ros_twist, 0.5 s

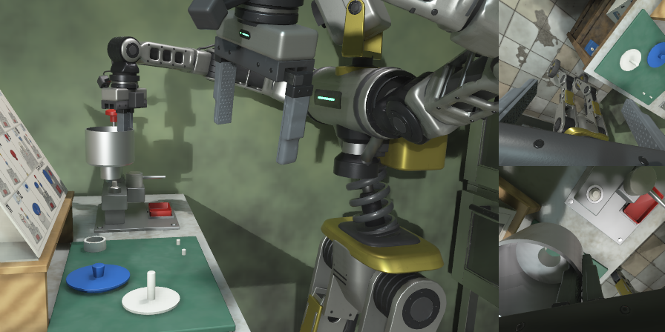R 483 -322 244, 0 0 -100, -68 -74 0, 4. L 380 375 350, 0 -25 -97, 34 -91 24, 110. Base. Camera 544 894 416, -29 -94 -19, -96 29 4

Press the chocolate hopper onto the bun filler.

right_twist: {linear: {x: -0.019, y: -0.210, z: -0.027}, angular: {x: 0.00, y: 0.00, z: 0.00}}
right_gripper: {position: 0.000}
left_twist: {linear: {x: 0.000, y: 0.000, z: 0.000}, angular: {x: 0.00, y: 0.00, z: 0.00}}
left_gripper: {position: 0.110}
cmd_vel: {linear: {x: 0.000, y: 0.000}, angular: {z: 0.000}}
